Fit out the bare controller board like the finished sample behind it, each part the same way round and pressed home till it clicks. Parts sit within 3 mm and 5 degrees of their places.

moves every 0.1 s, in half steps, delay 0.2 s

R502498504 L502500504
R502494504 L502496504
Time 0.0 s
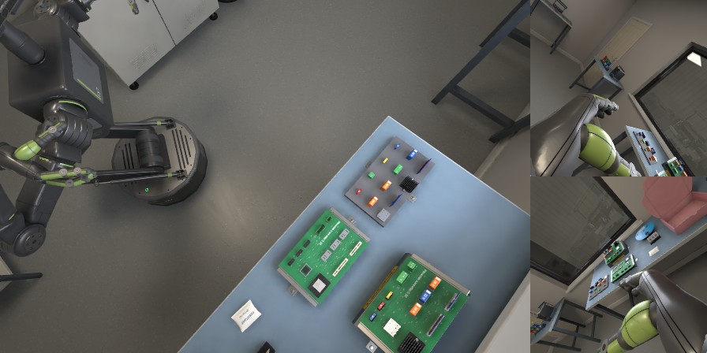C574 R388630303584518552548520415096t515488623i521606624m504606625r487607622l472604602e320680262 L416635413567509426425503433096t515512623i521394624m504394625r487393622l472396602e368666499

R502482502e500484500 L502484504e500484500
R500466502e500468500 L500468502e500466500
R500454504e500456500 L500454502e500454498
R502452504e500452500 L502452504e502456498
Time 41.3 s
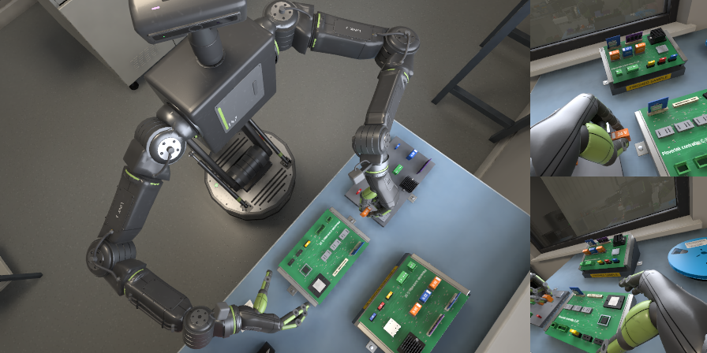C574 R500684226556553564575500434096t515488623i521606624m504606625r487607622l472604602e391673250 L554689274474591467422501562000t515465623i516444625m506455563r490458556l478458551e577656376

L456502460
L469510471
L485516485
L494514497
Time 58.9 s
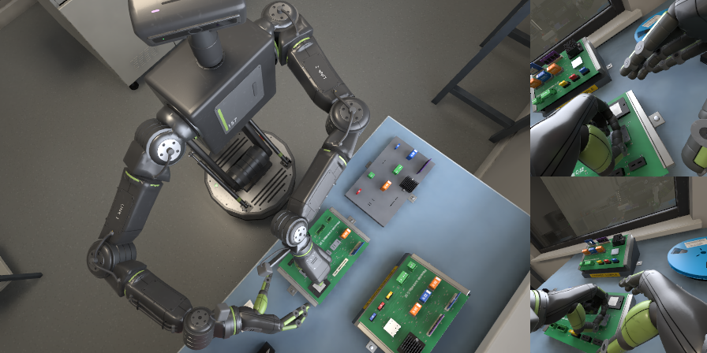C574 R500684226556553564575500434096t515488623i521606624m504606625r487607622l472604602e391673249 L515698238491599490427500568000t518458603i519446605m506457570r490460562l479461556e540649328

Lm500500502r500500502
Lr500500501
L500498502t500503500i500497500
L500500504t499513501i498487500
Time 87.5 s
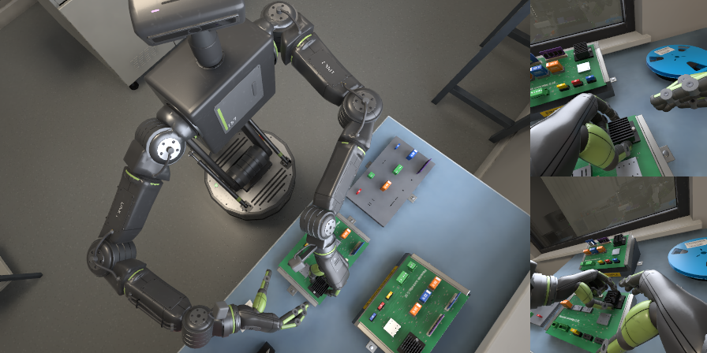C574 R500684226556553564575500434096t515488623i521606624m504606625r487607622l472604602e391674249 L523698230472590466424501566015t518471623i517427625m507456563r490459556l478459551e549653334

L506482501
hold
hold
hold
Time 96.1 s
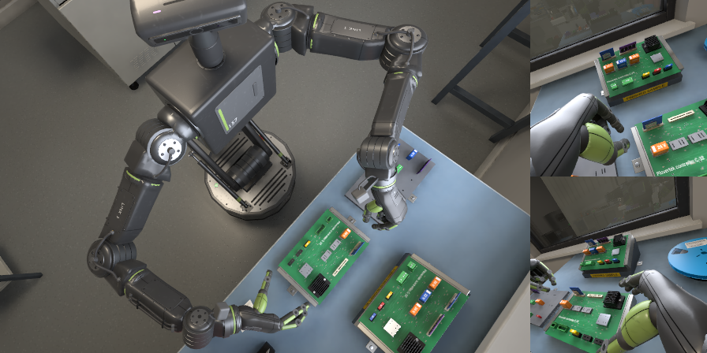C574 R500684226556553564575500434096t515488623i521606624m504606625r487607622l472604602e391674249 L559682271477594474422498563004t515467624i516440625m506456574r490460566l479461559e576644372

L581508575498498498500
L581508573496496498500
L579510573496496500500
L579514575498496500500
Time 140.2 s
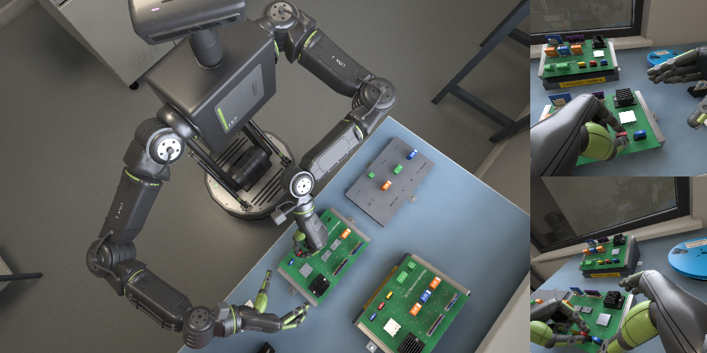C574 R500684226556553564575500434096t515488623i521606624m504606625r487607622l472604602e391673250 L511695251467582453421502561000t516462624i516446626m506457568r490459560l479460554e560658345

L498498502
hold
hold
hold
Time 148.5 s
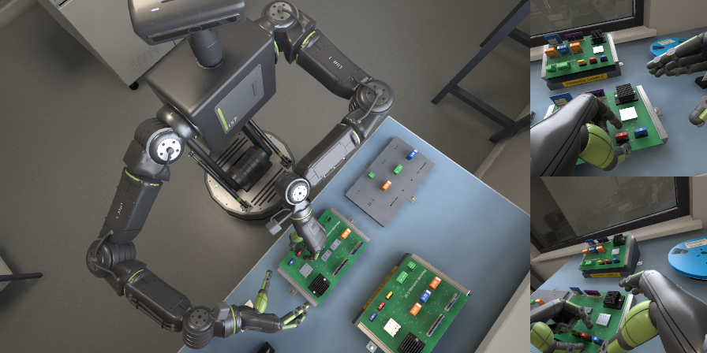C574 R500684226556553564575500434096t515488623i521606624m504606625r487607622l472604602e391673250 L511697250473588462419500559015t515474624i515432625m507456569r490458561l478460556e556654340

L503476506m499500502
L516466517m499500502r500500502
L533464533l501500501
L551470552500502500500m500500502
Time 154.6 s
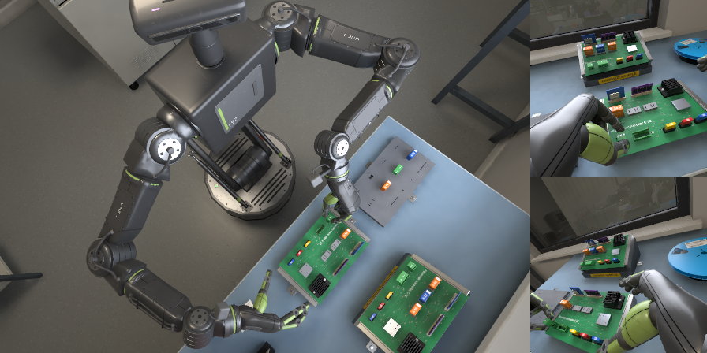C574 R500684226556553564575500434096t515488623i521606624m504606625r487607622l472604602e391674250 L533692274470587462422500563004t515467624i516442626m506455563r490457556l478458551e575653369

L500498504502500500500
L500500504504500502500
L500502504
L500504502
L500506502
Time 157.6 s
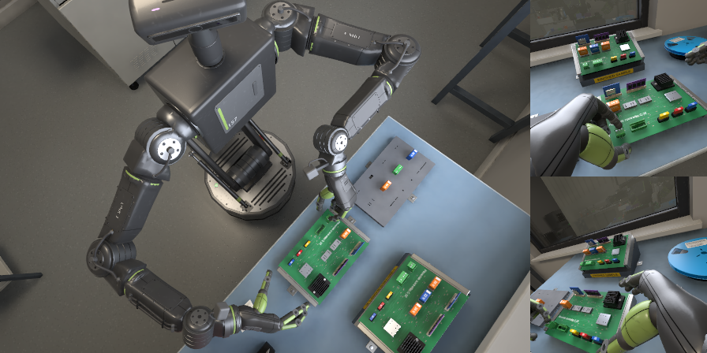C574 R500684226556553564575500434096t515488623i521606624m504606625r487607622l472604602e391674250 L530692277468588464427501568014t515474624i515432625m507456574r490459566l479461560e576653372

L498524504
L498530504i499499501
L498534504
L497536506i498498501
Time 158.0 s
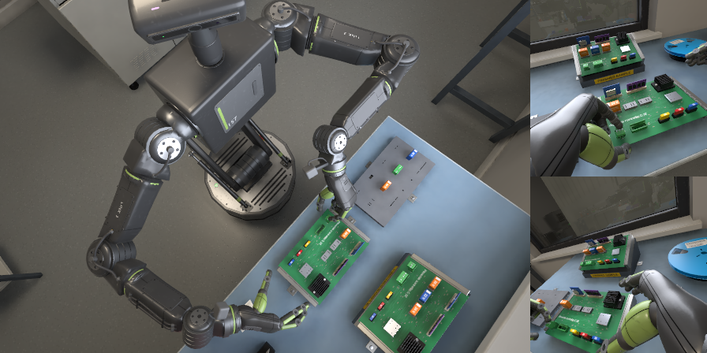C574 R500684226556553564575500434096t515488623i521606624m504606625r487607622l472604602e391674249 L530692277468587462427503568014t515474624i516434625m507456574r490459566l479461560e576654372

Li498497502
L494526505i497496502
L494510505e499490494
L494498503i497496501
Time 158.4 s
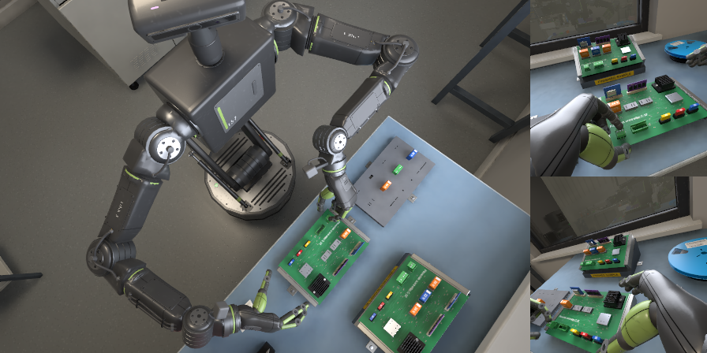C574 R500684227556553564575500434096t515488623i521606624m504606625r487607622l472604602e391674250 L530693277469587461427505568013t515474624i516435624m507456574r490459566l479461560e576655372

L496488502i497496500
L498484502i498497500
L500486502i500500499
Li501502499
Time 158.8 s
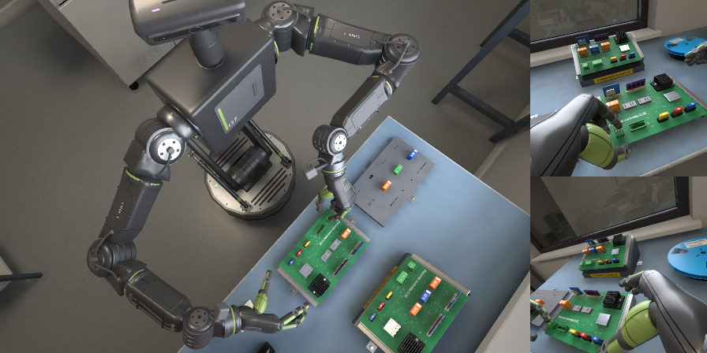C574 R500684226556553564575500434096t515488623i521606624m504606625r487607622l472604602e391674249 L530692277468588464427501568015t515474624i514431626m507456574r490459566l479461560e576652371

hold
hold
L507486505t500497499i500503499
L515476509t501489497i501511497m500501498r500500498l500500498
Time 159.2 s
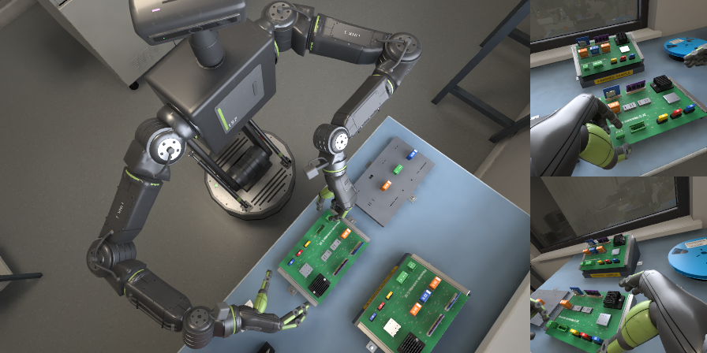C574 R500684226556553564575500434096t515488623i521606624m504606625r487607622l472604602e391674249 L530690277468588465427501568015t515474624i515432625m507456574r490459566l479461560e576651371

L534474517500498500500t500495499i500504499m500501499r500501500l500500499
L553478527500496500500t501487497i502511497m500500497r500500498l500499498
L572486536t499506502i499494502m499500501r500500501l500500501
L584494540500498500500r500500501
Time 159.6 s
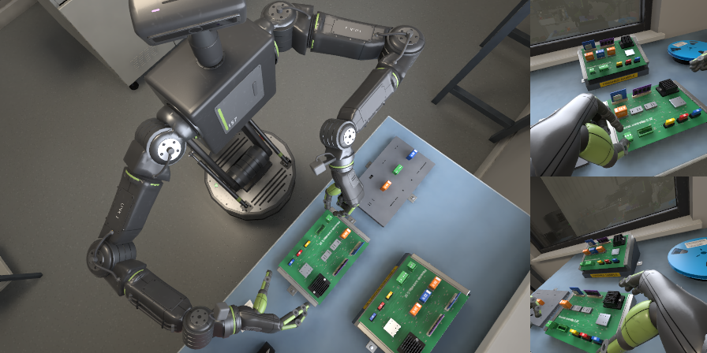C574 R500684226556553564575500434096t515488623i521606624m504606625r487607622l472604602e391674249 L535686279468588464426500567004t516467623i516439623m507457573r490460565l478461558e577649375

L592502544500496500500
L592506544500496500500m500500501
L592512544502496498500
L590518542502496498500
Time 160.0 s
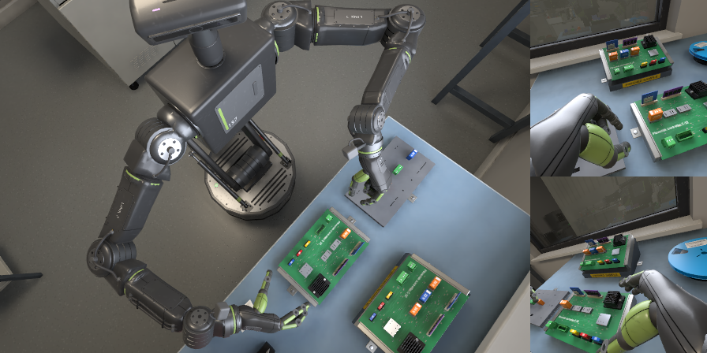C574 R500684226556553564575500434096t515488623i521606624m504606625r487607622l472604602e391674249 L554686288469588464424500566011t515472624i515434625m506457574r490460566l478461559e580649391

L582526539500496500500
L569532534500496500500e496508543
L544538522e496510526
L521542512e497516514
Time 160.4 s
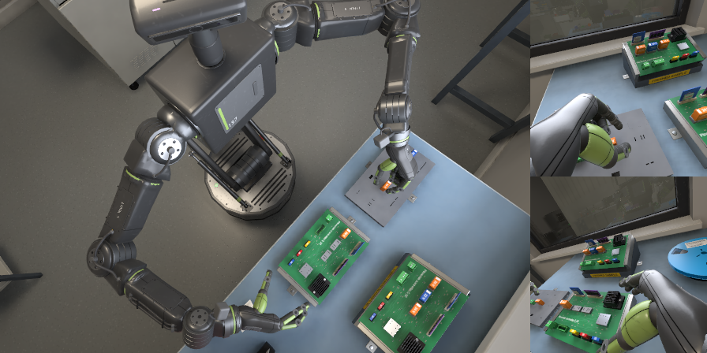C574 R500684226556553564575500434096t515488623i521606624m504606625r487607622l472604602e391674249 L572690296470588463423500564012t515472624i515434625m506457574r490460566l478461559e580651405

L509538505e499516506
L500528504e500510498
L498512502
hold
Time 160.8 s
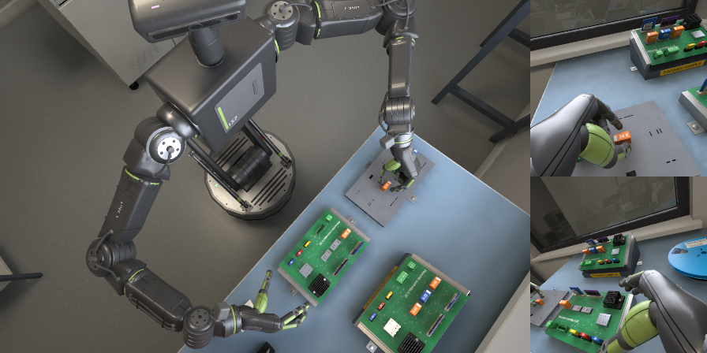C574 R500684226556553564575500434096t515488623i521606624m504606625r487607622l472604602e391674250 L577700298470588463422500563012t515472624i515434625m506457574r490460566l478461559e579654408

hold
hold
Lt500494500i500504500
hold
L498500502t500494500i500505500
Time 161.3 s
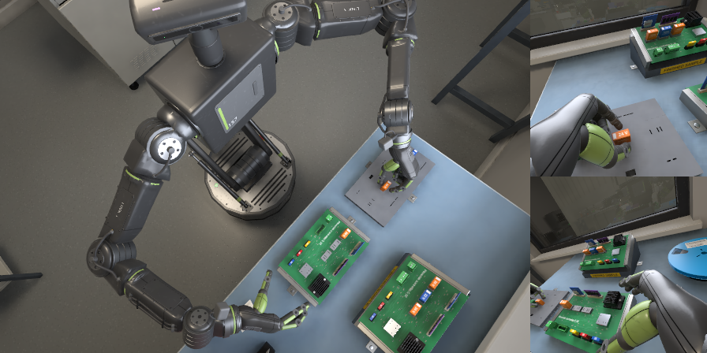C574 R500684226556553564575500434096t515488623i521606624m504606625r487607622l472604602e391674250 L577700298471588463422500563011t515472624i515434625m506457574r490460566l478461559e579654408

Lt500495500i500505500
Lt500495500i500505500
Lt500495500i500505500
Lt501492497i501508497m500500499
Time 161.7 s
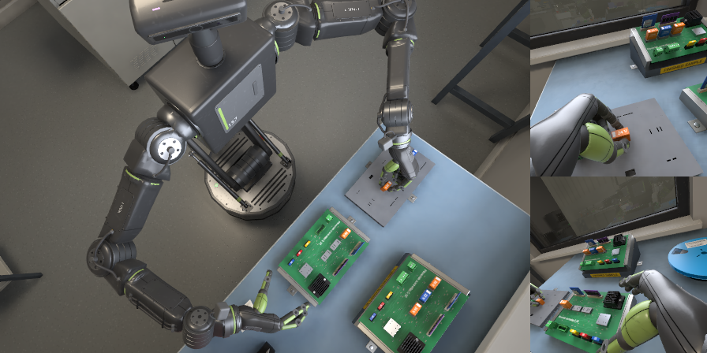C574 R500684226556553564575500434096t515488623i521606624m504606625r487607622l472604602e391674250 L577700298471588463422500563003t515466625i515439626m506457574r490460566l478461559e579654408

Lt503476490i504523490m500500497r500500498l501499498
Lt505463479i507535479r500500497
Lt506460477i507537477m500500497l501499497
Lt505460477i503537476m500500497r500500497
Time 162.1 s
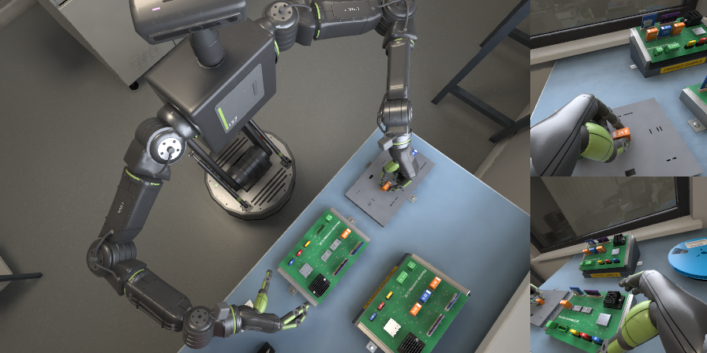C574 R500684226556553564575500434096t515488623i521606624m504606625r487607622l472604602e391674250 L577701298471588464422500563000t516464624i521443625m506457572r490460564l479460558e579654408

Lm500500497r500500497l500500498
Li508537477m500500497l500500498
Lt508460477m500500497r500500497l500500498
hold
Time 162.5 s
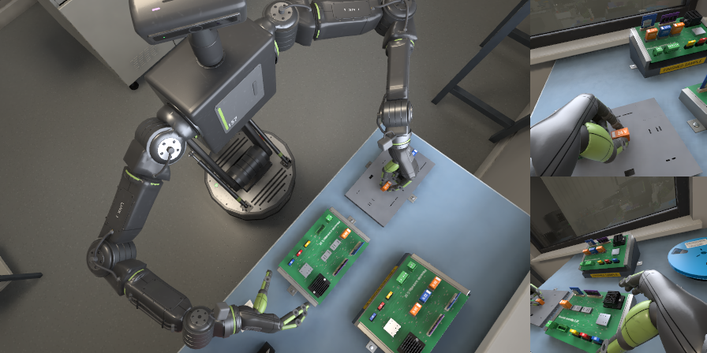C574 R500684226556553564575500434096t515488623i521606624m504606625r487607622l472604602e391674250 L577700298471588463422500563000t514463624i516442625m506456569r490460561l479460555e579654408

Lm500500497r500499497l500499498
L500494504
L498482502m500500497r500499498l500499498
L496468498
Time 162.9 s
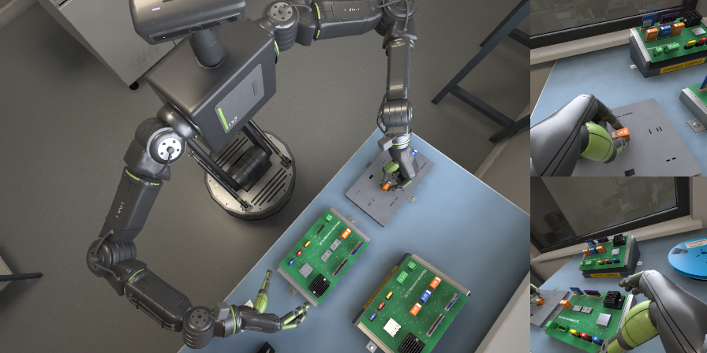C574 R500684226556553564575500434096t515488623i521606624m504606625r487607622l472604602e391674250 L577700298471588463422500563000t514463624i516442625m506456566r490459558l479459553e579654408

L480458482
L462454463m500499499r499499499l500499499
L445456445
L434462434
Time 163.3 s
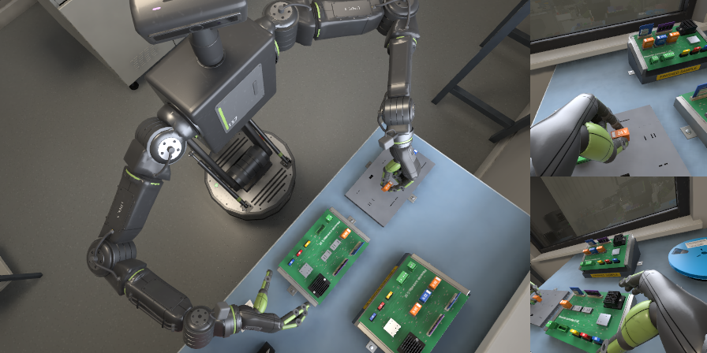C574 R500684226556553564575500434096t515488623i521606624m504606625r487607622l472604602e391674250 L573692294471588463422501563000t514463624i516442625m506456564r490459557l478459552e580651403

L429468426r500498499
L427474426
L425480427
L425482425
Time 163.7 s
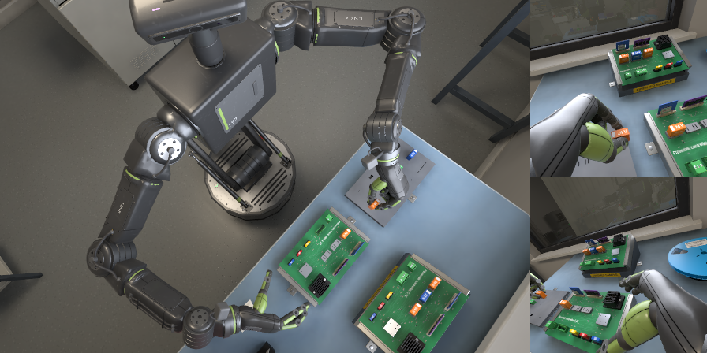C574 R500684226556553564575500434096t515488623i521606624m504606625r487607622l472604602e391674250 L558686278471588464422500563000t514463624i516442625m506455563r490457556l478458551e579649384

L425488425
L425494425e461486405
L429502430e458490414
L438510437498498498500e457504424
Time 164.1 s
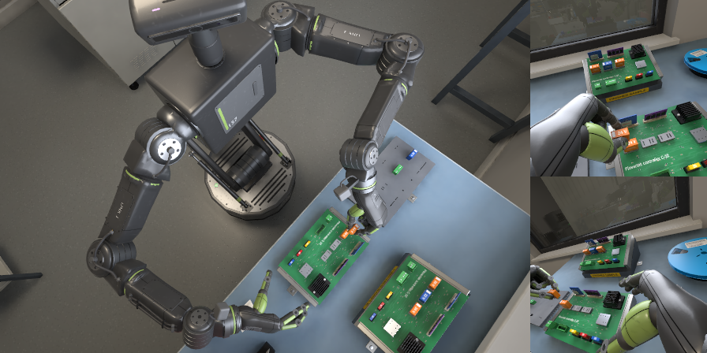C574 R500684226556553564575500434096t515488623i521606624m504606625r487607622l472604602e391674250 L543683263471588464422500563000t514463624i516442625m506455563r490457556l478458551e574648368

L451522452
L465530467
L482530484
L494524499
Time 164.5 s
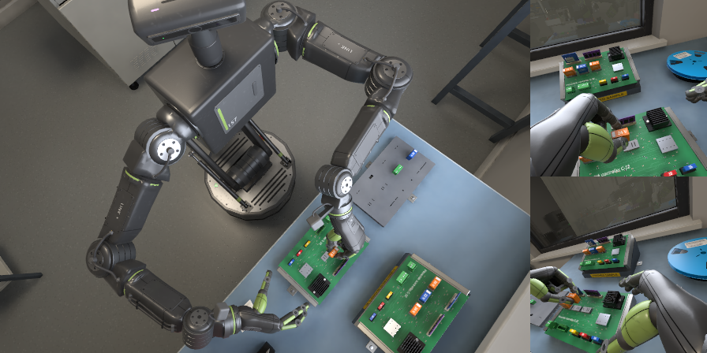C574 R500684226556553564575500434096t515488623i521606624m504606625r487607622l472604602e391673250 L530688249472588463422501562000t514463624i516442625m506455563r490457556l478458551e564649349

L500512504t509460477i508537478
L500504504
hold
hold
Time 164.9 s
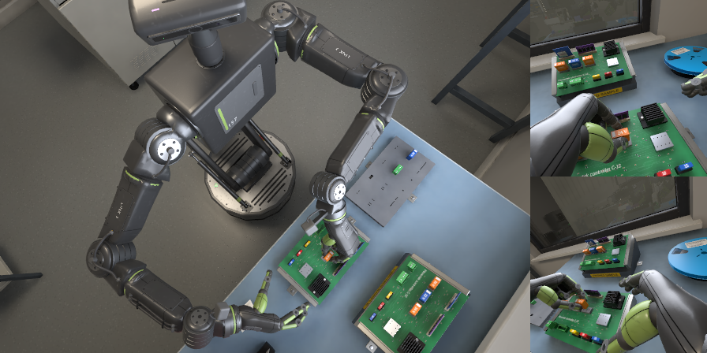C574 R500684226556553564575500434096t515488623i521606624m504606625r487607622l472604602e391673250 L529692248471588463422501562000t514463624i516442625m506455563r490457556l478458551e564651349

L500500504496500500500
L498502504494502501500
L498504504
L498504504498500500500
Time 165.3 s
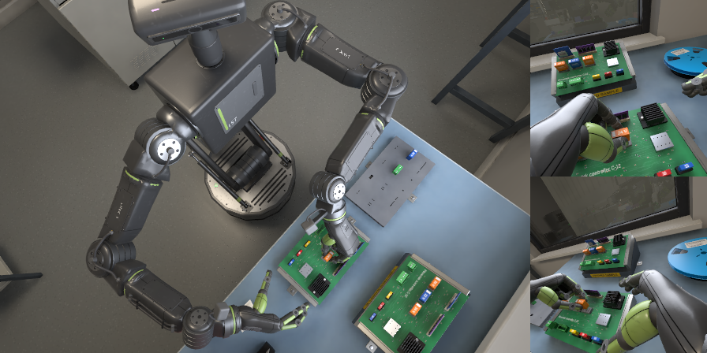C574 R500684226556553564575500434096t515488623i521606624m504606625r487607622l472604602e391673250 L529692248471588461422502562000t514463624i516442625m506455563r490457556l478458551e564651349

L498506504
L500506504
L500510504
L500514504
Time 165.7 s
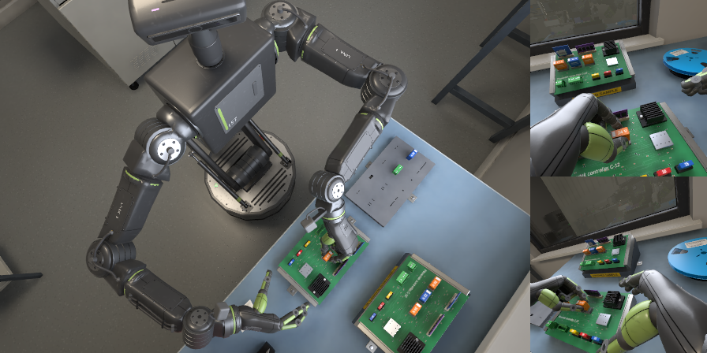C574 R500684226556553564575500434096t515488623i521606624m504606625r487607622l472604602e391673250 L529693248471587460422503563000t515463624i516442625m506455563r490457556l478458551e564653350

L501516506
L501520506
hold
hold
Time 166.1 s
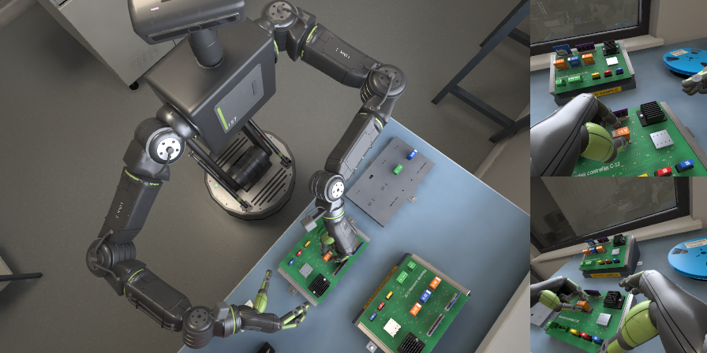C574 R500684226556553564575500434096t515488623i521606624m504606625r487607622l472604602e391674250 L529694249471587459422504563000t516463624i516442625m506455563r490457556l478458551e564653350

L498526504
L499532506
L499538508t505461477i508538476
L501544508
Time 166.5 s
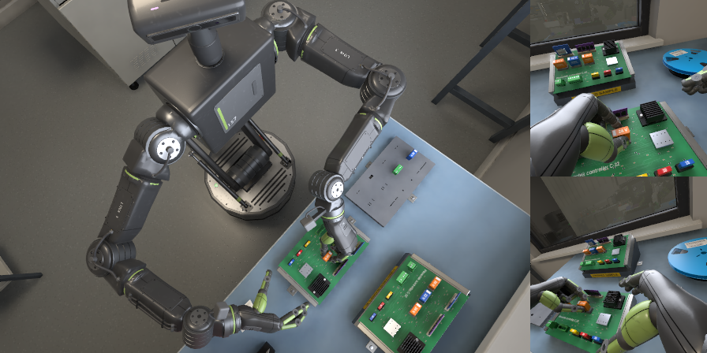C574 R500684226556553564575500434096t515488623i521606624m504606625r487607622l472604602e391674249 L529695248471586459422504563000t516462624i516442625m506455563r490457556l478458551e564654350

L501548508
L501546506t504464480
L501548506
L500544504
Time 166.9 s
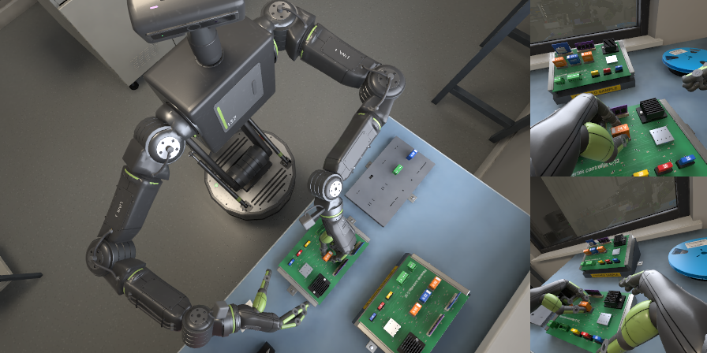C574 R500684227556553564575500434096t515488623i521606624m504606625r487607622l472604602e391674250 L529696249472586458423505563000t517459622i516439625m506455563r490457556l478458551e565655350

L502528504
L502510502
L502502500
L502496500
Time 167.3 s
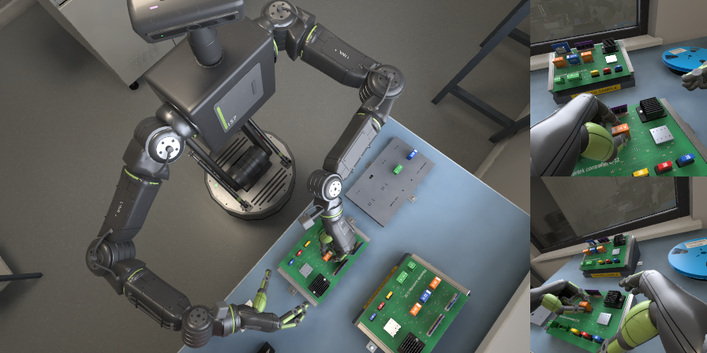C574 R500684227556553564575500434096t515488623i521606624m504606625r487607622l472604602e391674250 L528696249471587459423505563000t517459622i516438626m506455563r490457556l478458551e564655350

L500494502
hold
hold
L502496502t502480491i504523491
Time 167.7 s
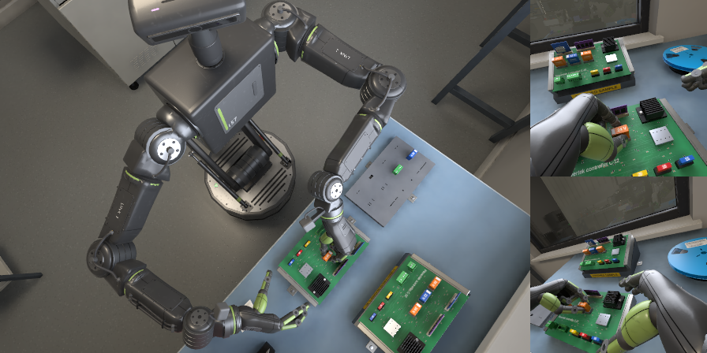C574 R500684226556553564575500434096t515488623i521606624m504606625r487607622l472604602e391674249 L528696249471587460422503563000t516460623i516439625m506455563r490457556l478458551e564654350

Lt501500500i500501500
Lt500502500i500498500
Lt500504500i499496500
Lt500509500i500493500m500500502r500501502l500501501
Lt499510500m500501505r500504504l501502505
Li500499500m500501504r500501505l500502503
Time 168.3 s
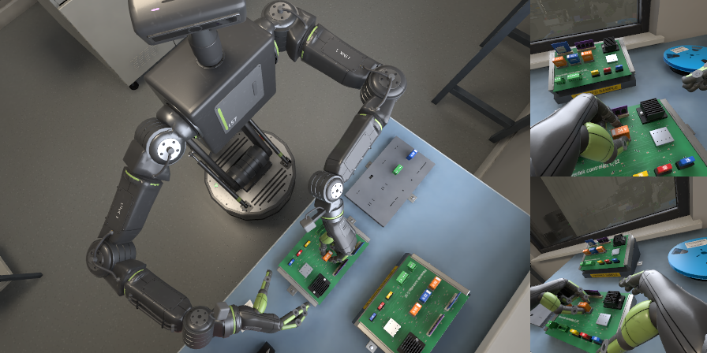C574 R500684226556553564575500434096t515488623i521606624m504606625r487607622l472604602e391673250 L529695249471587460422503563004t516464623i515436626m506455563r490457556l478458551e564654350

Lt499504501m500501508r500503505l501502505
L498488502t500501501m500500503r500500506l500500503
L498470502m500500502
L496464504m500500502l500500502
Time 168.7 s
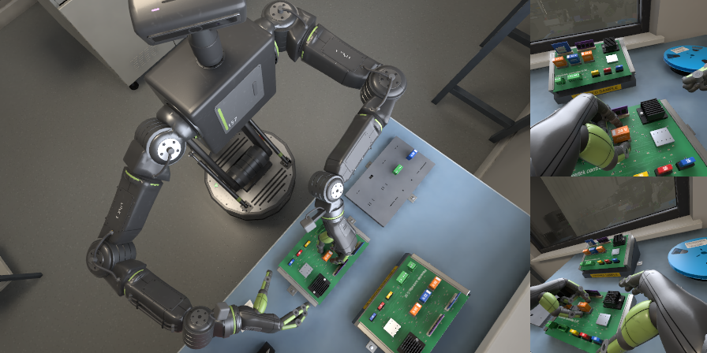C574 R500684226556553564575500434096t515488623i521606624m504606625r487607622l472604602e391673250 L529695249471587460422503563013t515473624i515433626m506457570r490460562l478460556e564653350

L495474509502504500500m500501503
L491486513504508500500m500500502r500500501
L487494515504510500500m500500502l501500501
L487500513504510500500
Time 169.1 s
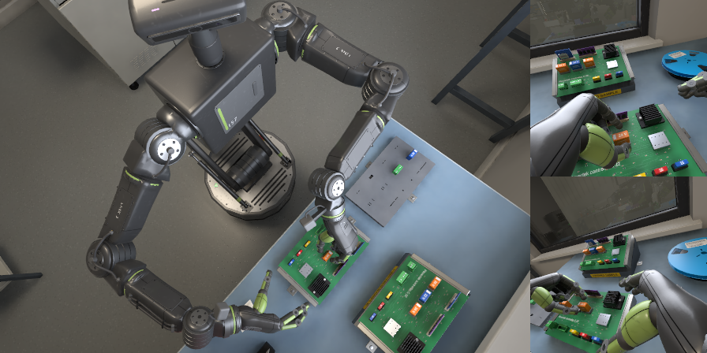C574 R500684226556553564575500434096t515488623i521606624m504606625r487607622l472604602e391673250 L528689250470588462423502564013t515473624i515433626m506457573r490459565l478460558e565650350

L495508509
L501512506m500499501l500501501
L500514504
L500520504
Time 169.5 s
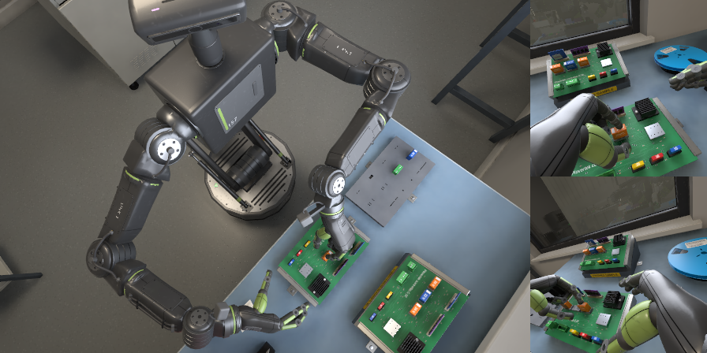C574 R500684226556553564575500434096t515488623i521606624m504606625r487607622l472604602e391673250 L526690251469588465427501568013t515473624i516433626m507457574r490460566l479460559e565650351

L500526504i499500500
L501530506i498499500
L499536506i498498500
L499540506
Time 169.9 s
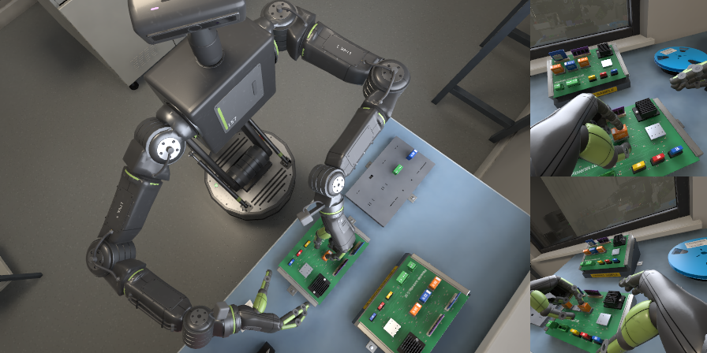C574 R500684226556553564575500434096t515488623i521606624m504606625r487607622l472604602e391674249 L526690251469588463427503568012t515473624i516436625m507456574r490460566l479461560e565650351

L499546506i497497501
L499548508i497496502
Li496495502
L497536508i496494503
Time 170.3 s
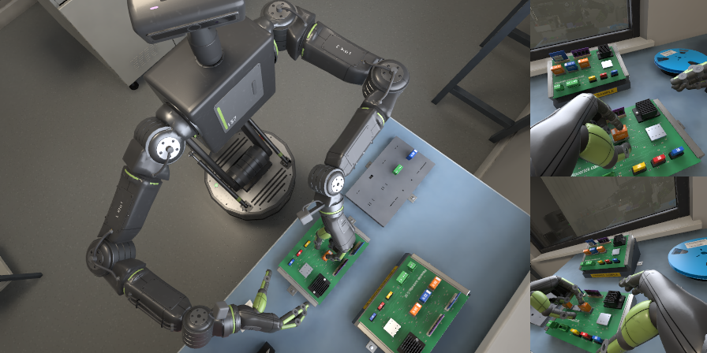C574 R500684227556553564575500434096t515488623i521606624m504606625r487607622l472604602e391674249 L526691251470587462427505568012t515473624i517437624m507456575r490460566l479461560e565651351

L497514506
L498498504i496494502
L500488502
L502484502
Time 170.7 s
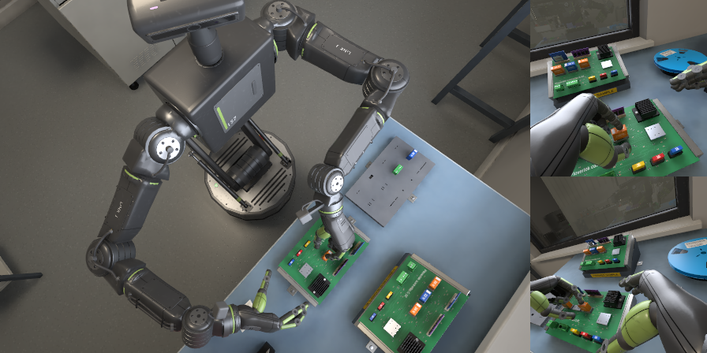C574 R500684226556553564575500434096t515488623i521606624m504606625r487607622l472604602e391674250 L526690252470588463427504568013t515473624i515434626m507456575r490460566l479461560e565651351

L500486504i499500499
Li501503499
hold
hold
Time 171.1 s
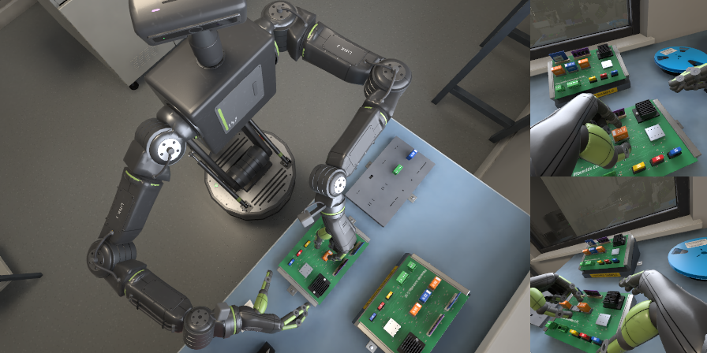C574 R500684226556553564575500434096t515488623i521606624m504606625r487607622l472604602e391674249 L526688252469588465427501568015t515473624i514430627m507456575r490460566l479461560e565649351

L505486508i500501500
L513476515
L529474531
L544478546500498500500
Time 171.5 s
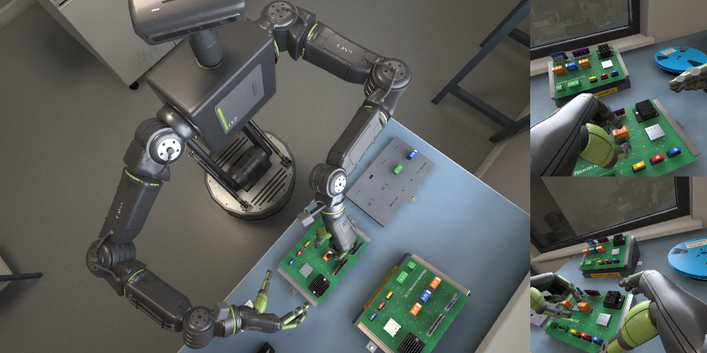C574 R500684226556553564575500434096t515488623i521606624m504606625r487607622l472604602e391673250 L526687252469588465427501568013t515473624i515433626m507456575r490460566l479461560e565648351

L562482561
L571488570502498500500
L573492574
L573496574
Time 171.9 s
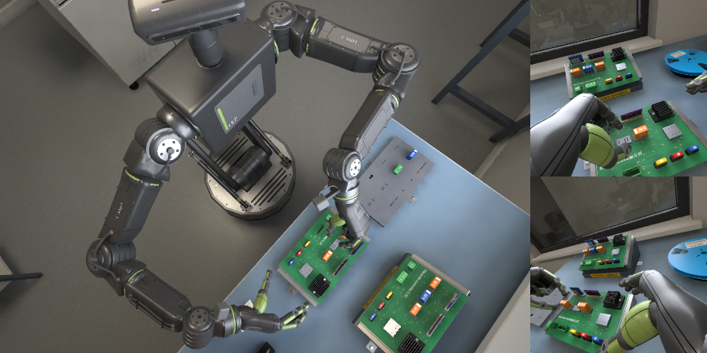C574 R500684226556553564575500434096t515488623i521606624m504606625r487607622l472604602e391673250 L538682263469589465426501567013t515473624i515433626m507456575r490460566l479461560e574646366

L575500575500498500500
L575502575
L577504575502498500500
L575504575502498500500
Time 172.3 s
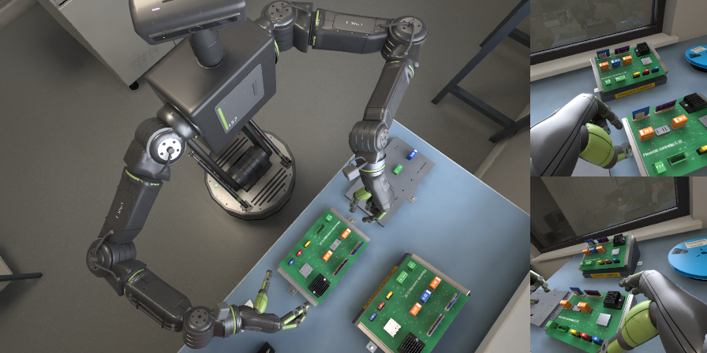C574 R500684226556553564575500434096t515488623i521606624m504606625r487607622l472604602e391673250 L552682277470589465425501566013t515473624i515433626m507456575r490460566l479461560e578646381

L575506575
L575510575500498498500
L577512575
L575512573502498498500
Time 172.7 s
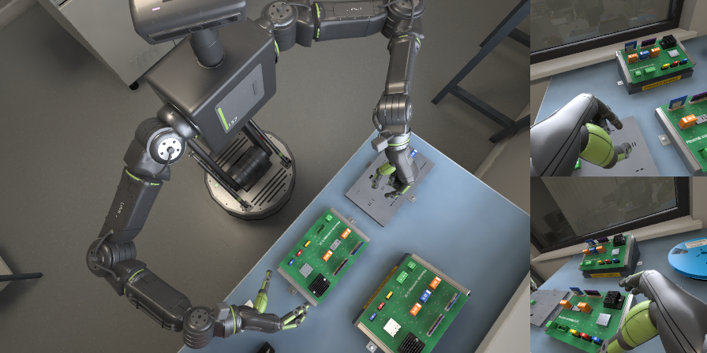C574 R500684226556553564575500434096t515488623i521606624m504606625r487607622l472604602e391674250 L571684295471589465424501565013t515473624i515433626m507456575r490460566l479461560e580648406

L575516573
L573520572502498500500
L569524568500498500500e483502554
L560530559500498500500e484500546
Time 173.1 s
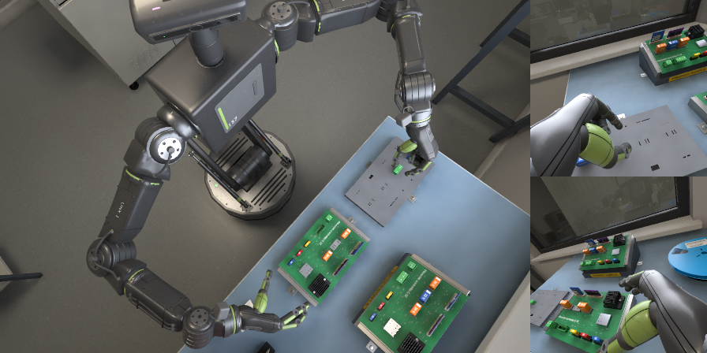C574 R500684226556553564575500434096t515488623i521606624m504606625r487607622l472604602e391674250 L586687309472590465424501564013t515473624i515433626m507456575r490460566l479461560e577650418

L540538540
L520542524
L507538511
L502526504
